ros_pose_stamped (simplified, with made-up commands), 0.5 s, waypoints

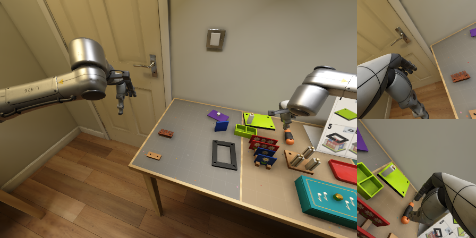R 637 -427 137, 3 -34 -94, 97 -21 10, 17, tips 15 28 134, 16 74 135, 7 47 80, -11 43 71. L 604 241 238, 0 0 -100, -100 0 0, 104, tips 9 10 133, 25 -112 135, 7 -113 135, -11 -113 131. Camera 140 5 566, 75 5 -66, 7 -100 0
right_pose: {position: {x: 0.6369, y: -0.4267, z: 0.1367}, orientation: {x: 0.771, y: 0.613, z: -0.097, w: 0.143}}
right_gripper: {position: 0.0168}
right_thumb: {thumb_x: 0.0148, thumb_y: 0.0275, thumb_z: 0.1341}
right_index: {index_x: 0.0160, index_y: 0.0742, index_z: 0.1354}
right_middle: {middle_x: 0.0069, middle_y: 0.0469, middle_z: 0.0797}
right_ring: {ring_x: -0.0106, ring_y: 0.0434, ring_z: 0.0710}
left_pose: {position: {x: 0.6036, y: 0.2406, z: 0.2385}, orientation: {x: 0.707, y: -0.707, z: -0.001, w: 0.001}}
left_gripper: {position: 0.1037}
left_thumb: {thumb_x: 0.0088, thumb_y: 0.0099, thumb_z: 0.1331}
left_index: {index_x: 0.0249, index_y: -0.1125, index_z: 0.1348}
left_middle: {middle_x: 0.0065, middle_y: -0.1125, middle_z: 0.1353}
left_ring: {ring_x: -0.0114, ring_y: -0.1132, ring_z: 0.1313}

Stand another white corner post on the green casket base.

right_pose: {position: {x: 0.5012, y: -0.5118, z: 0.1215}, orientation: {x: 0.790, y: 0.606, z: 0.050, w: 0.077}}
right_gripper: {position: 0.0166}
right_thumb: {thumb_x: 0.0146, thumb_y: 0.0279, thumb_z: 0.1342}
right_index: {index_x: 0.0159, index_y: 0.0728, index_z: 0.1354}
right_middle: {middle_x: 0.0068, middle_y: 0.0472, middle_z: 0.0799}
right_ring: {ring_x: -0.0107, ring_y: 0.0442, ring_z: 0.0705}
left_pose: {position: {x: 0.6031, y: 0.2401, z: 0.2389}, orientation: {x: 0.707, y: -0.707, z: -0.001, w: 0.000}}
